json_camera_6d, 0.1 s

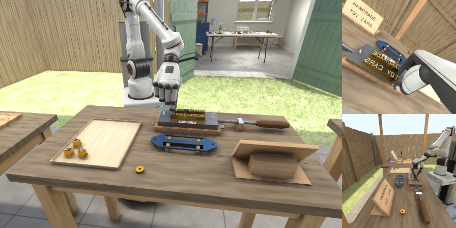R 10 -26 843, 0 91 42, -15 42 -90, 12, tips 22 43 177, 22 90 178, 9 63 92, -14 58 83, -31 58 75. Base. Camera 1294, -1 -88 -47
{"arm": {"position": [0.010, -0.026, 0.843], "rotation": [0.988, 0.061, -0.142, -0.154, 0.416, -0.896], "gripper": 0.012, "thumb": [0.022, 0.043, 0.177], "index": [0.022, 0.090, 0.178], "middle": [0.009, 0.063, 0.092], "ring": [-0.014, 0.058, 0.083], "little": [-0.031, 0.058, 0.075]}, "base": [0.000, 0.000, 0.000]}

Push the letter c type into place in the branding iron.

{"arm": {"position": [0.010, -0.028, 0.841], "rotation": [0.988, 0.061, -0.141, -0.154, 0.417, -0.896], "gripper": 0.012, "thumb": [0.022, 0.043, 0.177], "index": [0.022, 0.090, 0.178], "middle": [0.009, 0.062, 0.099], "ring": [-0.014, 0.057, 0.089], "little": [-0.030, 0.056, 0.080]}, "base": [0.000, 0.000, 0.000]}
